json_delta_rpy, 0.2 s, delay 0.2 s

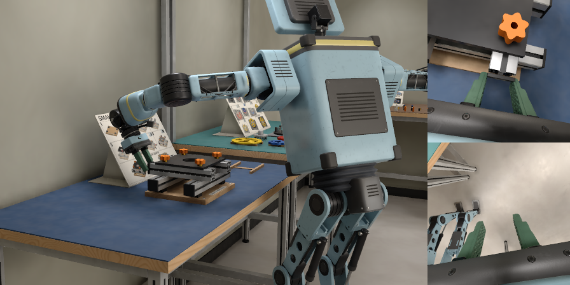R 300 -425 209, -1 0 -100, 12 -99 0, 48. L 262 610 95, -43 -32 -85, -59 80 0, 39. Base. Camera -1526 1315 525, 86 -47 -17, -48 -88 1

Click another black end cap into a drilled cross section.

{"left": {"position": {"x": -3.0, "y": -2.2, "z": 0.0}, "rotation": {"roll": 0.1, "pitch": -0.6, "yaw": 0.0}, "grip": 0.26}}
